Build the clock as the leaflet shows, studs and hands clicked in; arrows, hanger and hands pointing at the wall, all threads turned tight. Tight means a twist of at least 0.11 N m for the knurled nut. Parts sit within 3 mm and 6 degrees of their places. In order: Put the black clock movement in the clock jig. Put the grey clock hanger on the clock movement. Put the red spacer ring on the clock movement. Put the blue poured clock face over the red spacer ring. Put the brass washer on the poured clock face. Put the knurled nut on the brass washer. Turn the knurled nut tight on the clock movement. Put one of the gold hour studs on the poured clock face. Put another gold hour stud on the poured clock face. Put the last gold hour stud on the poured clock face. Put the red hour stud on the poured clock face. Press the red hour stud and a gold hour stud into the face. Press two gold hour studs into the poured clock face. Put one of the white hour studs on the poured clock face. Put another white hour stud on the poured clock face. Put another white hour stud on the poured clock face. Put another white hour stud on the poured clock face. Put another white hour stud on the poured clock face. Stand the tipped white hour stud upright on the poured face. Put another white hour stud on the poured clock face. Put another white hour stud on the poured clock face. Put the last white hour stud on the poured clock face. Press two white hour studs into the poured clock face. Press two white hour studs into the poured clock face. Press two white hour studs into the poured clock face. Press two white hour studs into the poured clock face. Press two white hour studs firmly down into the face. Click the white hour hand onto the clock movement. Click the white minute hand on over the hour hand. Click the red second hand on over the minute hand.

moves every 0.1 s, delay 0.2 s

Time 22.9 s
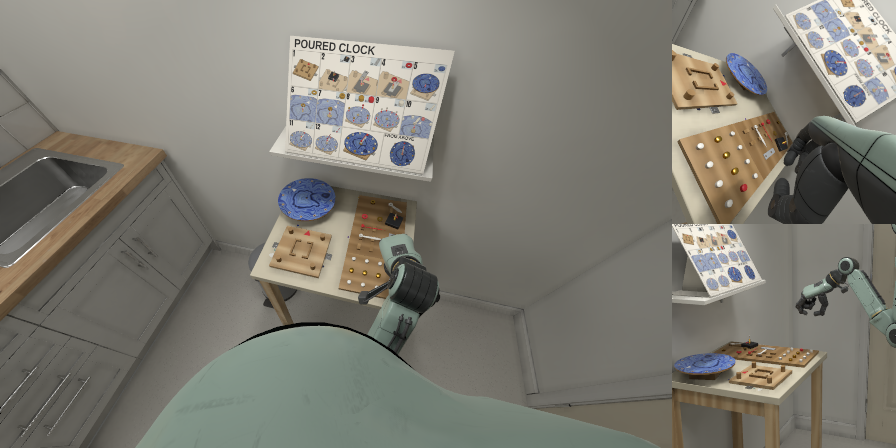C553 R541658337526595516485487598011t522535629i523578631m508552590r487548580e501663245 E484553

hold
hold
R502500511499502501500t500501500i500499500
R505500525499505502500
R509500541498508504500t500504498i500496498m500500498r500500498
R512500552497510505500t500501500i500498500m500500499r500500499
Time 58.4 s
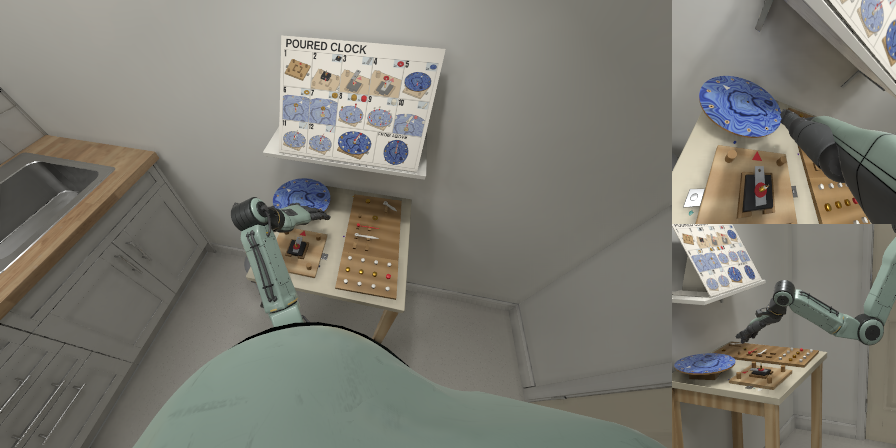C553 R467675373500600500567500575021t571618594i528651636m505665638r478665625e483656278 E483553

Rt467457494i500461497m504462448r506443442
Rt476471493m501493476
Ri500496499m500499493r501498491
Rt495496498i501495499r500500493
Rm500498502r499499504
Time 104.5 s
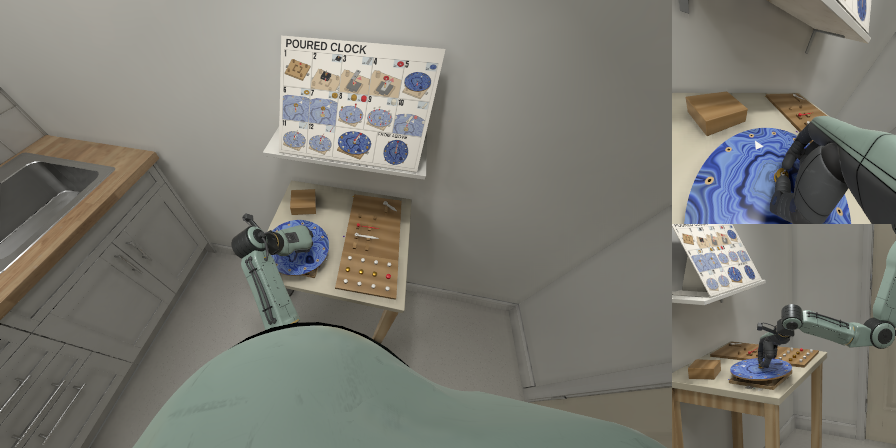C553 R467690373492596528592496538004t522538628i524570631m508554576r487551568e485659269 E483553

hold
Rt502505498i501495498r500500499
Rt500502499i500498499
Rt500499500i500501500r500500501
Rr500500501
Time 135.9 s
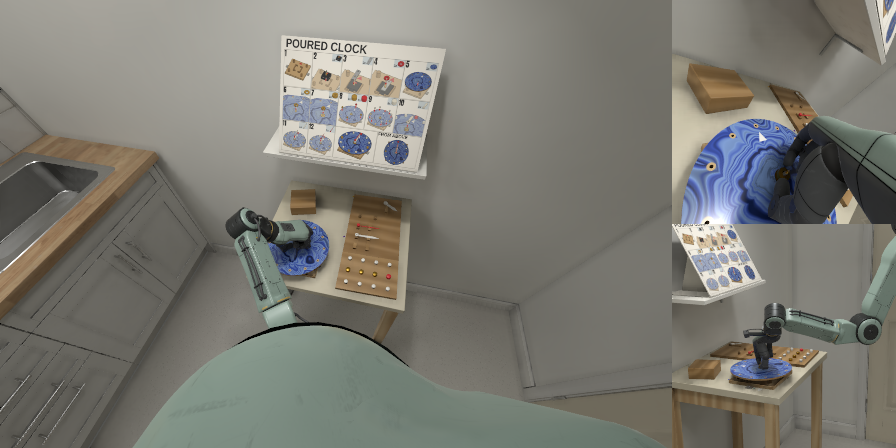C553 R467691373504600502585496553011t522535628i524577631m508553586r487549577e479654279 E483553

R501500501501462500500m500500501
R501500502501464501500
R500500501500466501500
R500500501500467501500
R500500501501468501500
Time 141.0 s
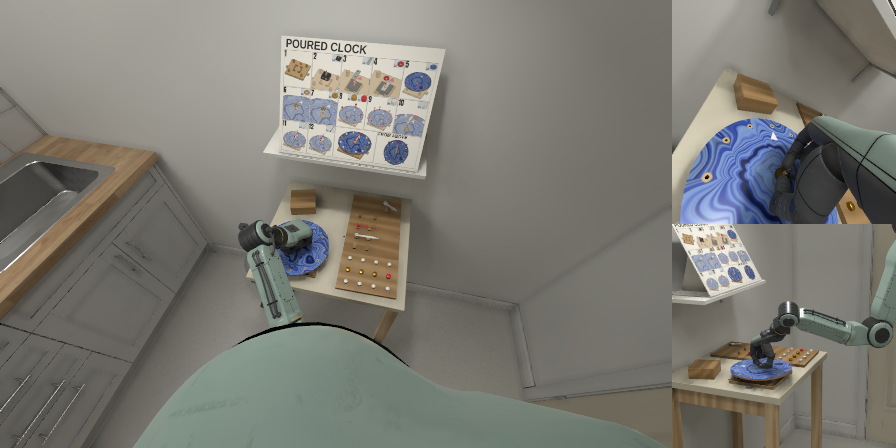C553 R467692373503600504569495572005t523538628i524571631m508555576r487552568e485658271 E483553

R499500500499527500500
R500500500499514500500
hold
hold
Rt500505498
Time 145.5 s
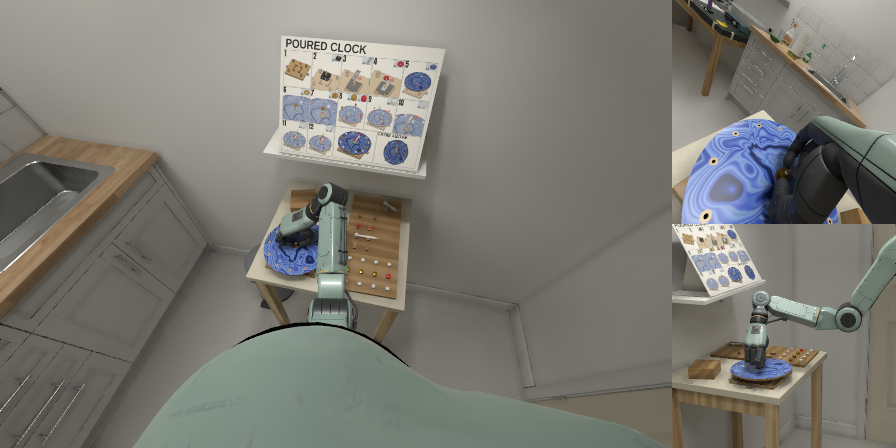C553 R465692374495600500400495498011t522535628i524577631m508553590r487549580e499649295 E483553

Ri501495500
Rt500501499i500498499m500500499
Rt500505498i500497498m500500497r500500497
Rt500506498m500499496r500500496
R500500500500501500500t501506498i501496498m500500496
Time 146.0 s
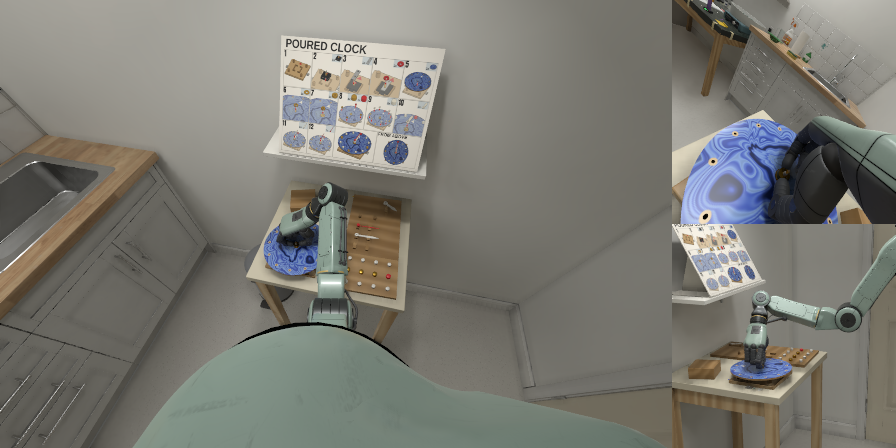C553 R465692374495600500400495498007t522535629i524571631m508553590r487549580e499649295 E483553

R500500500500511500500m500500496r500500497
R501501500500524500500m500500496r500500497
R501501500500534500500m500500496r500500497
R501500499500539500500i501495498m500500496r500501497
R501500499501541500500t501506498i501494497m500500496r500501497
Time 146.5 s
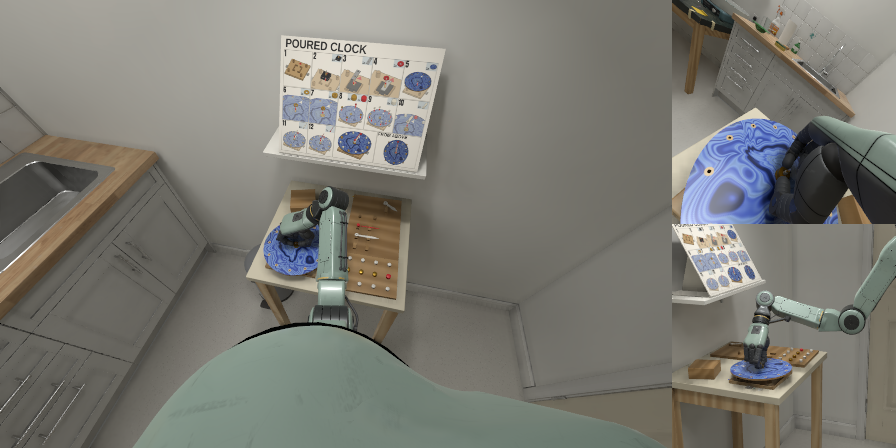C553 R465692374495600500401495516005t522537628i524571630m508552583r487549574e499652290 E483553

R501501500501539499500m500500496r500501497
R501501500501536499500t501507498i501494497m500501497r500501497
R501501499501534500500
R501501499501533500500m500501499r500501498
R501501499500532500500
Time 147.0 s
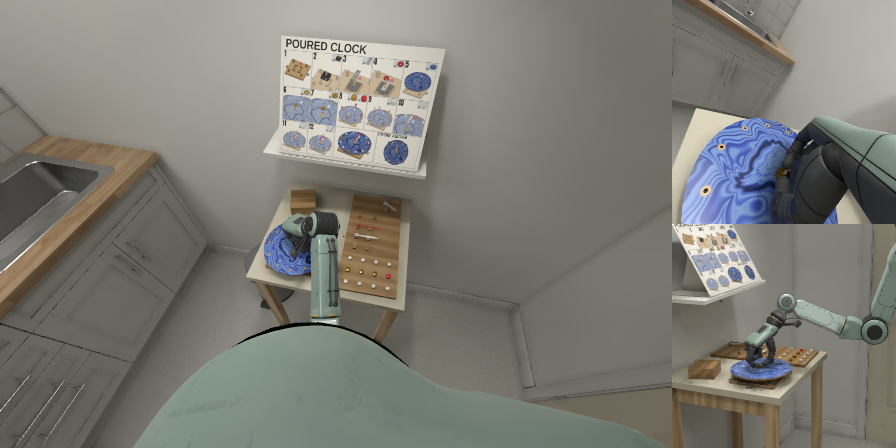C553 R466692374497600503436496577004t522538628i525570630m508553577r487550569e497659270 E483553

R500501499500532500500
R500501499500532499500
R500501499500531499500
R500501499501531499500
R500501499500532499500
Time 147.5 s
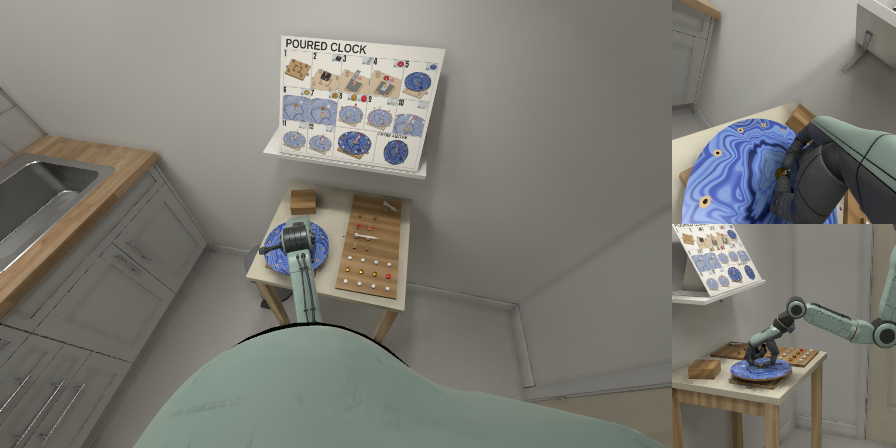C553 R467692374499600504493496600005t522538628i525570630m508554576r487551567e494661262 E483553

R500501499500533500500
R500501499500534500500
R500501499499536499500
R500501499499539499500
R499501499500541500500
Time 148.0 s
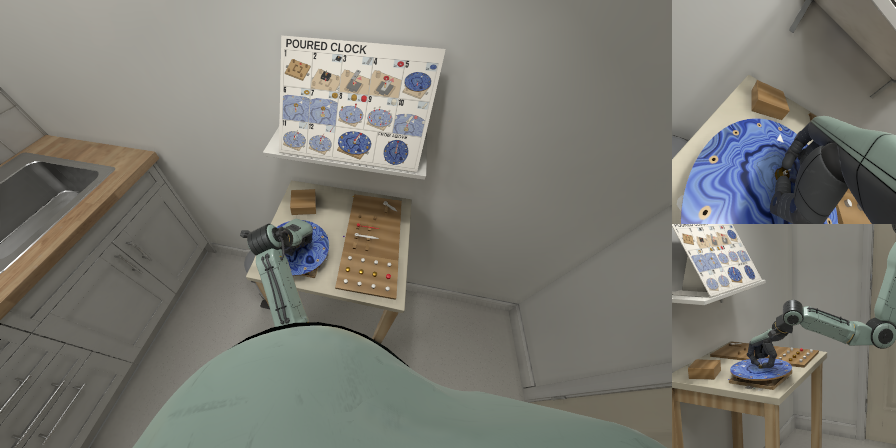C553 R467692373502600504558495581005t522538628i525570630m508554576r487551567e486659270 E483553

R499501499500538500500
R500501500499532500500
R500501500499520500500
hold
R500500500499501500500t503506498i500494498
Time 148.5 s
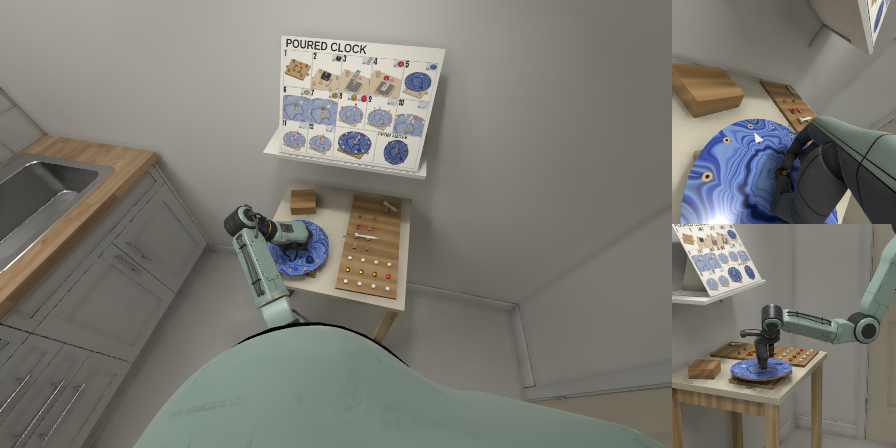C553 R467692372505600502596495527005t522538628i525570630m508554576r487551567e476651285 E483553

hold
R500501500
R500501500t500503499i500498499
Rt499500500i501500500
Ri500501500
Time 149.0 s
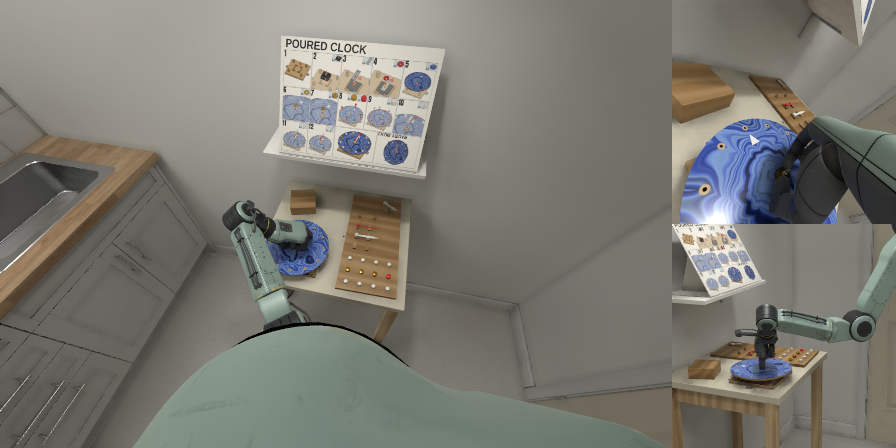C553 R467692372505600501597495524005t523538629i524570630m508554576r487551567e476651285 E483553

Rt500499500i500501500
Rt500499500i500501500
Rt500497500i500502500
Rt500496500i500504500
Rt500496500
Rt500499500i499504500m500499505r500498504
Rt500502500i499502500m500498508r500497507
R500499500500490500500m500498509r500497508
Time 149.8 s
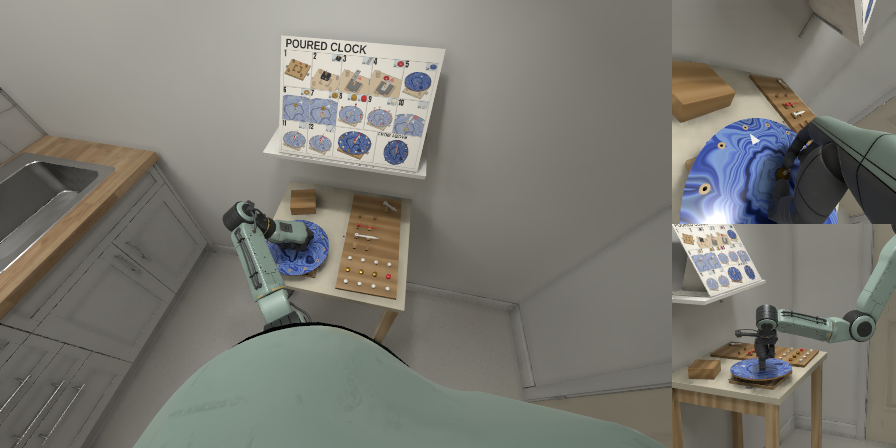C553 R467692372505600501597495525012t522533629i524575630m508554576r487551567e476651285 E483553

R501498501500475500500t500502500m500500507r500499507
R501498501500465500500m500501505r500500505
R501499500500460500500m500501503
R501500501501459500500m500500502
R501500501501461501500r500500501
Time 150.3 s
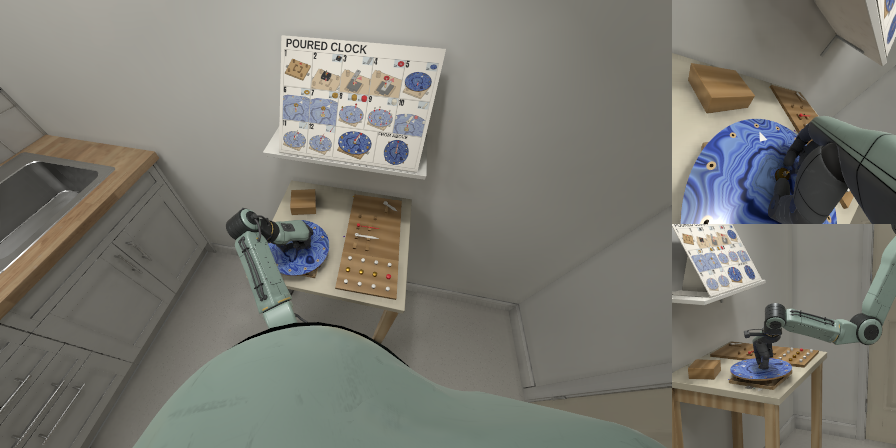C553 R467691373504600502584495554010t522535629i523577630m508552587r487548578e481655277 E483553

R500500501501463501500
R500500501501465501500
R500500501501467501500
R500500501500468501500
R500500501500469500500
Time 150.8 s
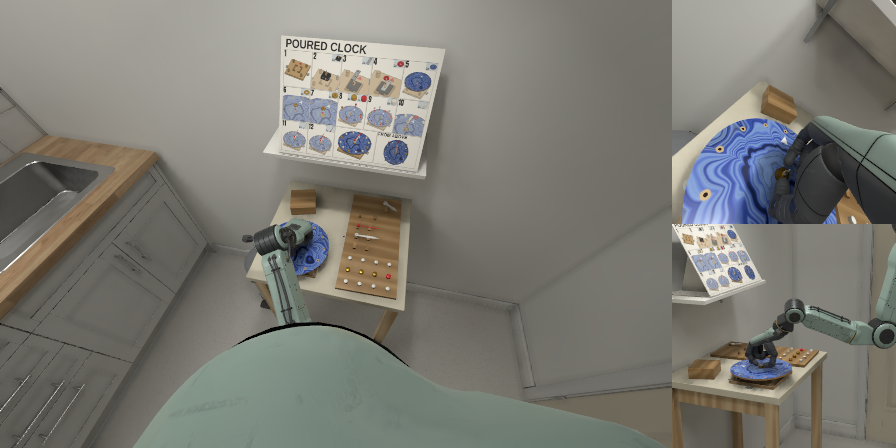C553 R467691373502600504527495596010t522535629i523577630m508552589r487548580e491661264 E483553

R500500502500469500500
R499500501500469501500
R499499501500469501500
R500500501500468501500
R500500501500467501500
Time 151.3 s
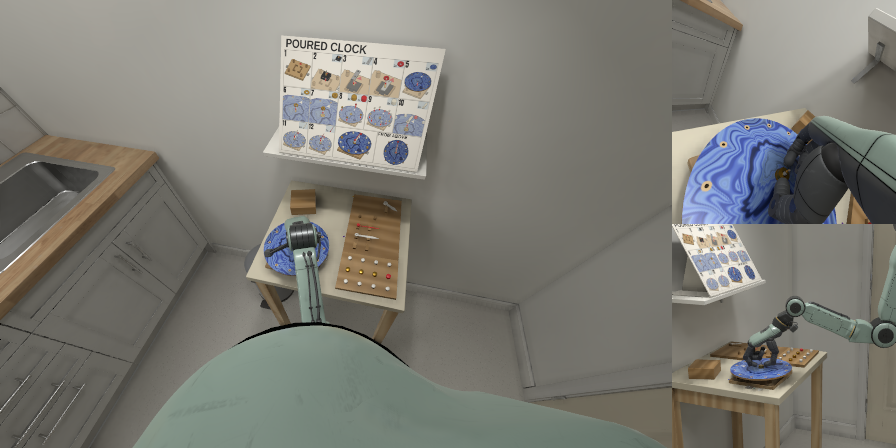C553 R466691374499600504467496594010t522535629i523577630m508552589r487548580e496661263 E483553

R499500501499466501500
R499500500499465500500
R499500500499462500500
R499500500499460500500
R499501501499463500500
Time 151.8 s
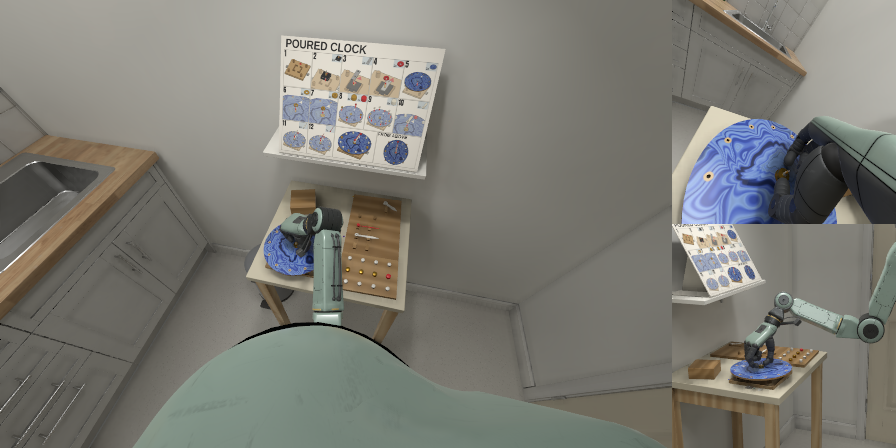C553 R466691374496600503414495550010t522535629i523577630m508552589r487548580e499656280 E483553

R499502500499469500500
R499501499499480500500
hold
R500500500500499500500
hold
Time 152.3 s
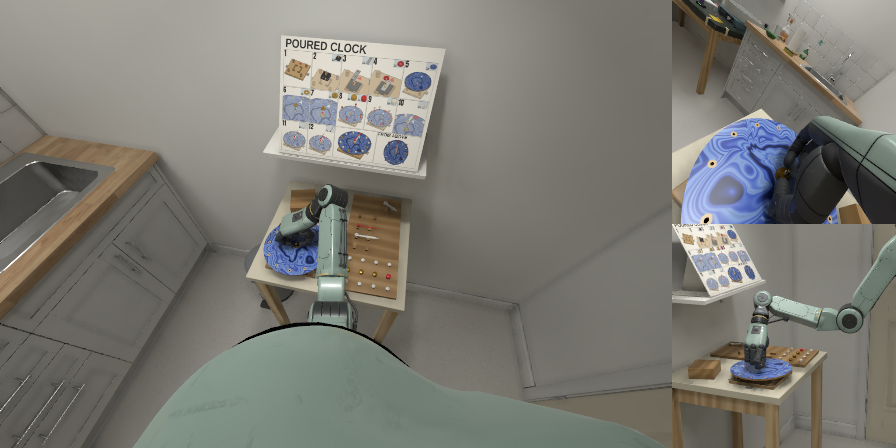C553 R465692374495600500400495499010t522535629i523577630m508552589r487548580e499649294 E483553

hold
R500500500t500504500i500496500
Rt500505500i500495500
hold
Rt500498500i500495500
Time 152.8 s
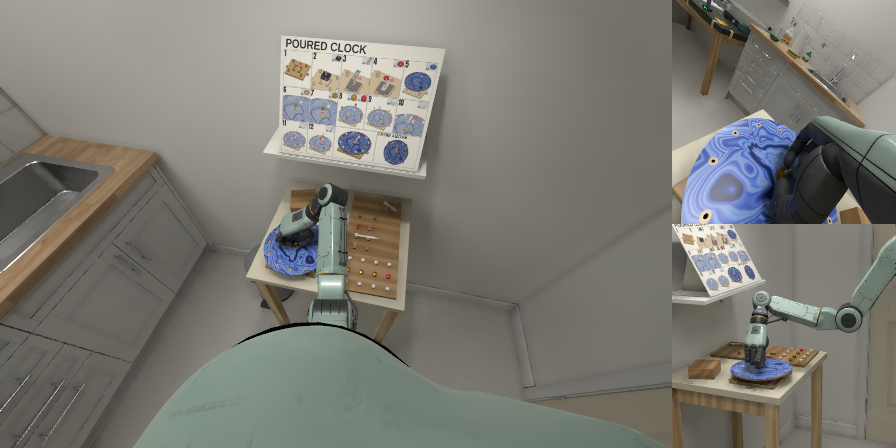C553 R465692374495600500400495498009t522536629i523576630m508552589r487548580e499649294 E483553

Ri501495500
Rt500500499i500499499
Rt501505498i500499498m500500498r500501498
Rt501508497i500497498m500500496r500500496
R501500500500510500500i501496498
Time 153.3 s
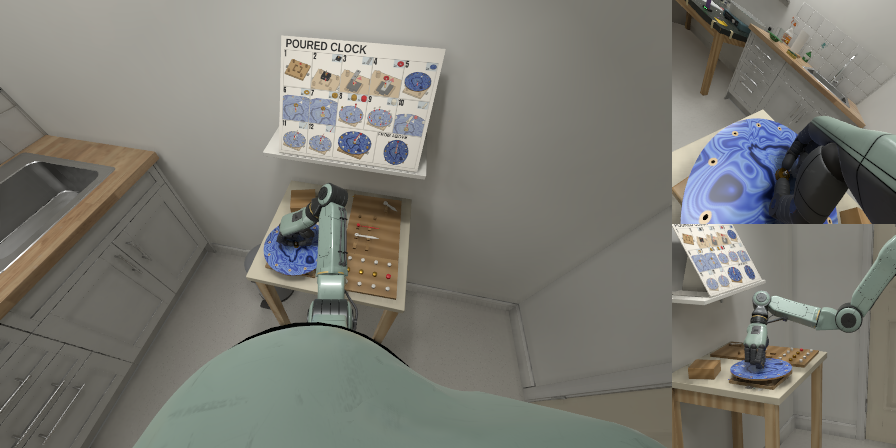C553 R465692374495600500400495498006t522536629i524570631m508552589r487548580e499649295 E483553

R501500500500524500500t501506498i501494498m500500496r500500496
R501500500500535500500t501506498m500500496r500500497
R501500499500539500500m500500496r500500497
R501501499500540500500m500500496r500501497
R501501500501538500500m500500496r500501497
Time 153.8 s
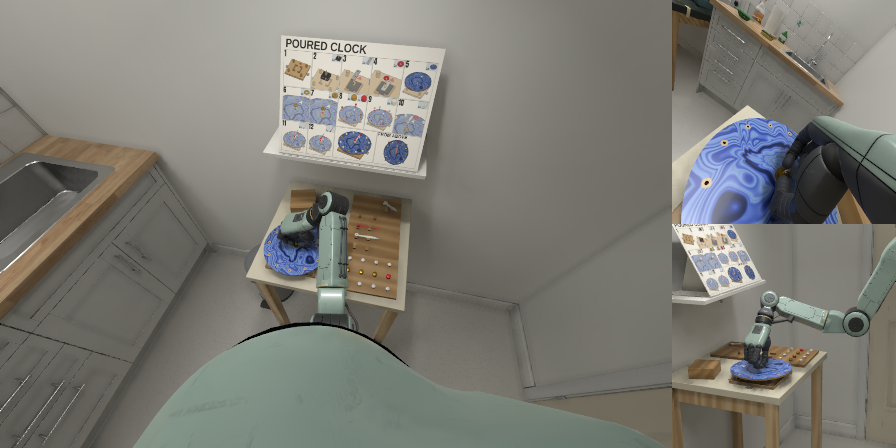C553 R466692374496600501405495530004t522538628i524571630m508552583r487548574e499654285 E483553

R501501499501536500500
R501501499500535500500m500501497r500501497
R500501499500534500500
R500501499501532499500
R500500499501531499500m500501499r500502499
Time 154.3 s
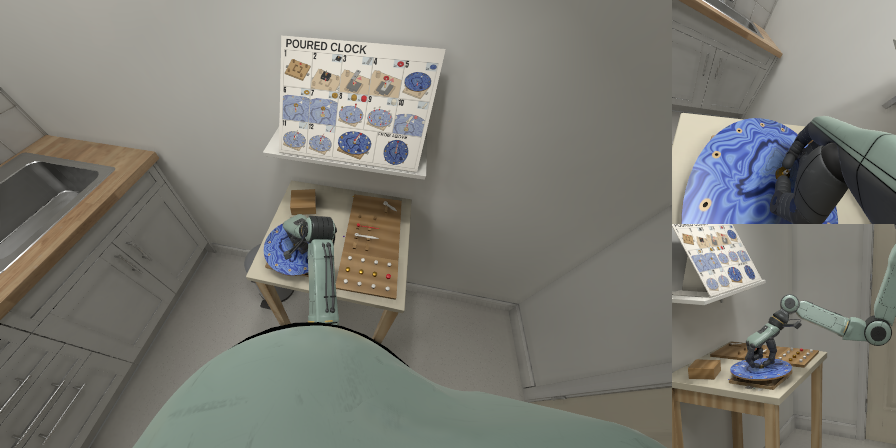C553 R466692374497600503447495584004t522539628i524571631m508553578r487550570e497660267 E483553

R500500499500532499500
R500501499500532500500
R500500499500531500500
R500500499500532499500
R500501499500534499500
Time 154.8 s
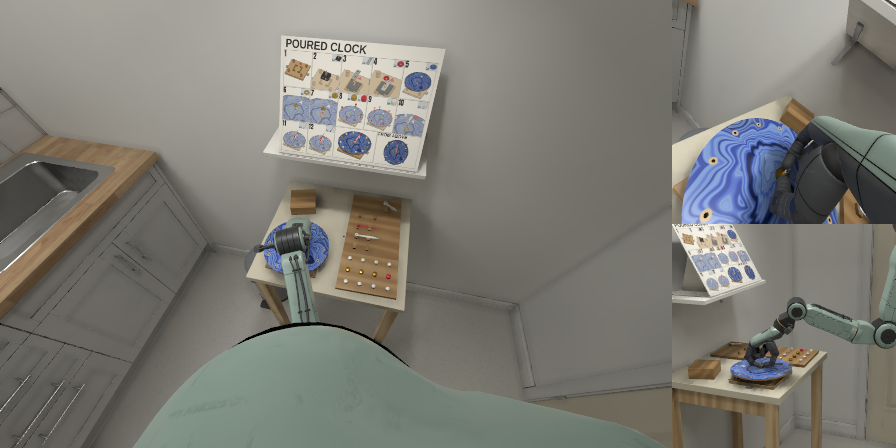C553 R467692374500600505504495600005t522539628i524571631m508554576r487552568e494661262 E483553

R500501499500535499500
R500500499500536499500
R499500499499539500500
R499500500499541500500
R499500500499538499500
